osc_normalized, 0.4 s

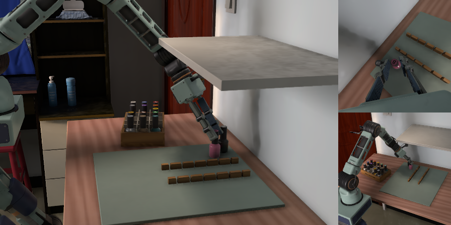R 683 -109 92, 44 -37 -82, -63 -77 0, 33. Base. Camera 290 -1277 536, 20 93 -30, 98 -21 0

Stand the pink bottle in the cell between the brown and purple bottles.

[0.001, 0.004, 0.001, 0.000, 0.000, 0.000, 0.78, 0.000, 0.000, 0.000]
